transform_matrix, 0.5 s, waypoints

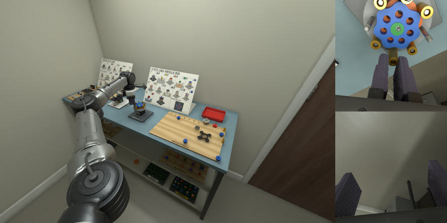R 377 -427 292, 0 0 -100, 0 -100 0, 94. L 6 875 124, 0 0 -100, 17 -99 0, 12. Base. Head 84 35. Camera 169 87 581, 9 81 -57, 99 -10 0
right matrix: 1.000 0.000 0.000 0.377 0.000 -1.000 0.000 -0.427 0.000 0.000 -1.000 0.292; gripper: 0.094
left matrix: 0.985 0.170 0.004 0.006 0.170 -0.985 -0.002 0.875 0.004 0.002 -1.000 0.124; gripper: 0.012
base: 0.000 0.000 0.000
head: 1.466 0.610

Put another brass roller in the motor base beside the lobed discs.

left matrix: 0.985 0.170 0.004 0.006 0.170 -0.985 -0.001 0.875 0.003 0.002 -1.000 0.108; gripper: 0.026
